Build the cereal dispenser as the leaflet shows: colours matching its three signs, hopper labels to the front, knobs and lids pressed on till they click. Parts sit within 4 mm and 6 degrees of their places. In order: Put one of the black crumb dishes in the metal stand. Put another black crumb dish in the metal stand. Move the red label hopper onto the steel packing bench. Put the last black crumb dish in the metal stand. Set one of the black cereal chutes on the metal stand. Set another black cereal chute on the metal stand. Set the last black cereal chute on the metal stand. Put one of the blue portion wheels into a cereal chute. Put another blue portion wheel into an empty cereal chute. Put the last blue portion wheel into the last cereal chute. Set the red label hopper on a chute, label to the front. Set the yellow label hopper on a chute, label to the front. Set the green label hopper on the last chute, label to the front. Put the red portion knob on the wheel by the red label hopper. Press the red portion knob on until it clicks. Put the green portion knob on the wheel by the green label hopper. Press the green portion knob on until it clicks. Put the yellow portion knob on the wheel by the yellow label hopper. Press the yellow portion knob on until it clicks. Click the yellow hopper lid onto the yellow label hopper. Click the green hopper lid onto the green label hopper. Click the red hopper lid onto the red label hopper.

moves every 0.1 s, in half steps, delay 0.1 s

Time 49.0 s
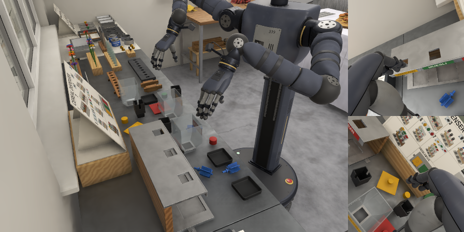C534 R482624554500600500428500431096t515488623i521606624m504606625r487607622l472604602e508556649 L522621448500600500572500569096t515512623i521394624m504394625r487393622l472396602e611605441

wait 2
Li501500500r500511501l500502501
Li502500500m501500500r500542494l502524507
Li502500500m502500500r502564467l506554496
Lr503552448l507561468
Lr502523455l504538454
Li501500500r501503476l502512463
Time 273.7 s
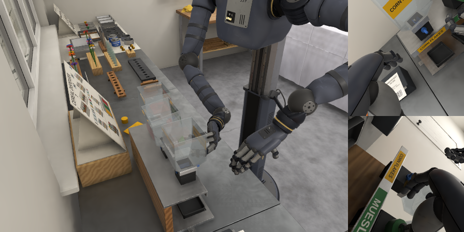C534 R504654434409497459541500409047t503515623i524577625m506577626r490540566l479539559e506619541 L549639397499600500596501527096t515523617i522383618m504382618r488382615l472385595e640552414

R481490502t525505501e488506523
R488492503t523505500 L494502496
R490494502 L497502497
R494494501
R502498504t507501500
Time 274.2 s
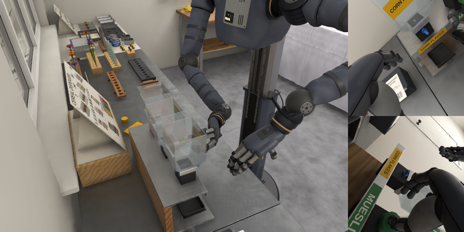C534 R505650435409499459541500409043t526519624i524577625m506577626r490540566l479539559e506621545 L548640397499600500596501527096t515523617i522383618m504382618r488382615l472385595e639552414

R509502507t502500500
R518502507t495499500 L500500500
R524500509t487497500
R518498507t487497500
Rt491498500
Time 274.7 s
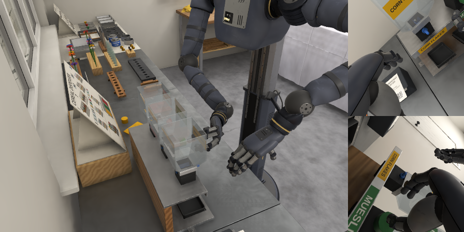C534 R509650437409499458542500409044t522518624i524577625m506577626r490540566l479539559e507622546 L548640397500600500596500527096t515523617i522383618m504382618r488382615l472385595e640552414

R498500501t495499500
hold
R498500501t499500500
hold
R503500501
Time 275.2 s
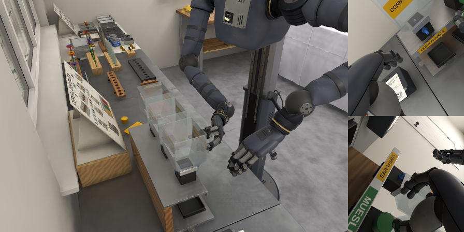C534 R509650437409499458542500409045t515517624i524577625m506577626r490540566l479539559e507622546 L548640397500600500596500527096t515523617i522383618m504382618r488382615l472385595e640552414

R503500501
hold
L498500501
hold
hold
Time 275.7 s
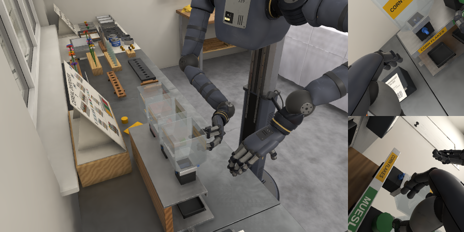C534 R509650437409499458542500409045t515517624i524577625m506577626r490540566l479539559e508622546 L548640397500600500596500527096t515523617i522383618m504382618r488382615l472385595e640552414

R496496530494504492500
R489492564489510481500
R479490592483516470500
R472486606478520464500e477514587
R466484611475522458500e479508592
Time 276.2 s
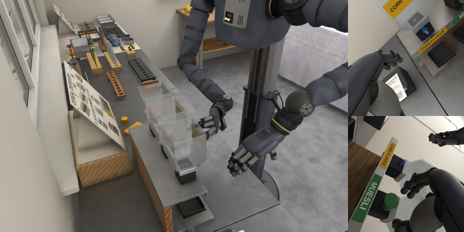C534 R505649455407513466531482407045t515517624i524577625m506577626r490540566l479539559e504625561 L548640397500600500596500527096t515523617i522383618m504382618r488382615l472385595e640552414

R461484611475526457500e487504595
R457484611475530458500e494502592
R456486609476532460500e497498589
R452486606478534459500e499494583
R444484603478536459500e499488579
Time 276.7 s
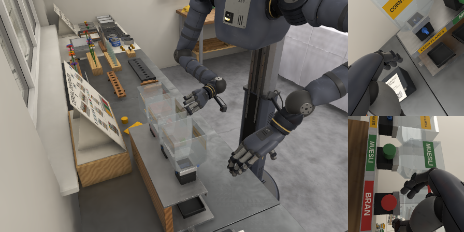C534 R494646485412544484494456411045t515517624i524577625m506577626r490540566l479539559e501625586 L548640397500600500596500527096t515523617i522383618m504382618r488382615l472385595e640552414

R435484596479540461500e498486571
R425486587480542465500e495484559
R417486580483544466500e491482550
R412486578484544468500e486480543
R406486576485546470500e484480538
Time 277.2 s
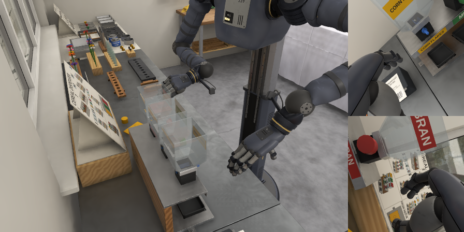C534 R474643509429571504447451431045t515517624i524577625m506577626r490540566l479539559e499620602 L548640397500600500596500527096t515523617i522383618m504382618r488382615l472385595e640552414

R406486574487546471500e483480531
R409486570489544474500e483480525
R415488565490540478500e481480521
R429490553493532484500
R448492540495524489500
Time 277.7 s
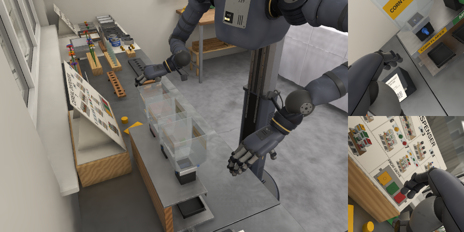C534 R452640528452586518416461461045t515517624i524577625m506577626r490540566l479539559e494614609 L548640397500600500596500527096t515523617i522383618m504382618r488382615l472385595e640552414

R473496523498514495500
R491498508
R500498500500500500500
hold
B500500501
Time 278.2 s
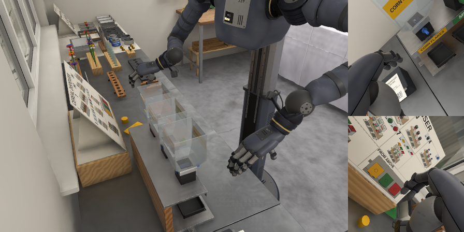C534 R449639530455587520413463467045t515517624i524577625m506577626r490540566l479539559e493614610 L548640397500600500596500527096t515523617i522383618m504382618r488382615l472385595e640552414

B497500510
B493500527
R502500499 L504500500 B489500545
R506498499 L509498500 B486499558
B484499563
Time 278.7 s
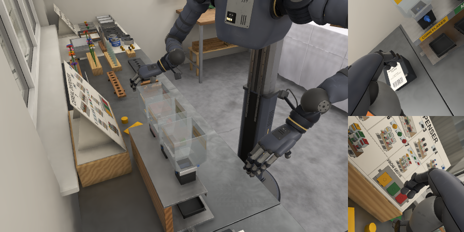C534 R454640518453587515418463457045t515517624i524577625m506577626r490540566l479539559e489614602 L568640397500600500592500538096t515523617i522383618m504382618r488382615l472385595e657552425

L504500500 B485499561
B487499551
R496502500 B491500537
R496502500 L493498499 B495500518
R496502500
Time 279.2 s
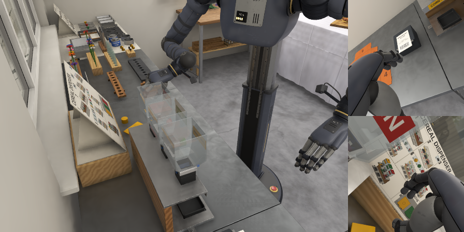C534 R464639502451587507426463444045t515517624i524577625m506577626r490540566l479539559e485614591 L597640401499600500585501553096t515523617i522383618m504382618r488382615l472385595e680552444

R496502502 L493500499
hold
hold
hold
hold
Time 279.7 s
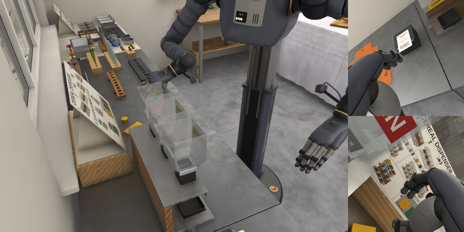C534 R464640502451587507426463444045t515517624i524577625m506577626r490540566l479539559e485614591 L596640401500600500585500553096t515523617i522383618m504382618r488382615l472385595e679552443

hold
hold
R500502500 L500502500
R500512500e500512500 L500512500e500512500
R500528500e500528500 L500528500e500528500
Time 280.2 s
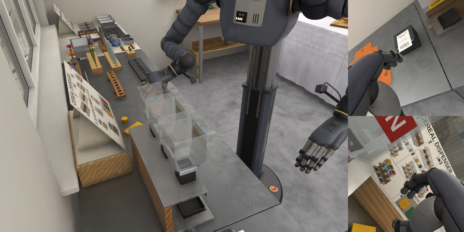C534 R464641502451587507426463444045t515517624i524577625m506577626r490540566l479539559e485614591 L596641401500600500585500553096t515523617i522383618m504382618r488382615l472385595e679553443

R500542500e501540502 L500542500e500542500
R500552500e503544501 L500552500e497546499
R500550500e503544501 L498550501e499546498
R500544500e500542500 L497542499e499542498
R500540500e500540500 L501540502e500540500
